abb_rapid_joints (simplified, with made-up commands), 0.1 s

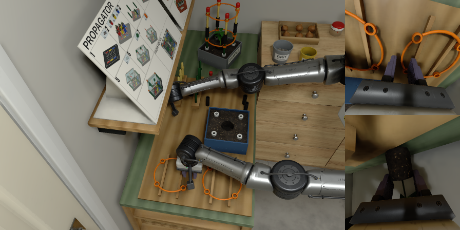R joints 82 15 -105 16 57 -53 -115, 808 -423 69, 48 -58 -66, 71 70 -9, 48. L joints 81 -7 -82 28 78 -87 110, 688 -1 61, 0 0 -100, 97 -26 0, 30. Torso joints 252. Base. Camera 726 545 1093, 1 -63 -77, -100 7 -7
T_ROB_R: MoveAbsJ [81.5,14.7,-105.4,16.4,57.3,-52.7,-114.6], v10, fine, tool0;
T_ROB_R: g_MoveTo 48.2;
T_ROB_L: MoveAbsJ [81.5,-6.8,-82.2,28.4,78.2,-86.8,110.0], v10, fine, tool0;
T_ROB_L: g_MoveTo 29.7;
Set_torso [251.7];
Set_base [0.0,0.0,0.0];

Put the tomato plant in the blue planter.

T_ROB_R: MoveAbsJ [83.9,19.4,-106.6,27.1,55.3,-55.4,-109.7], v500, fine, tool0;
T_ROB_R: g_MoveTo 45.5;
T_ROB_L: MoveAbsJ [81.5,-7.0,-82.1,27.9,78.2,-86.8,109.8], v20, fine, tool0;
Set_base [0.1,0.2,0.0];
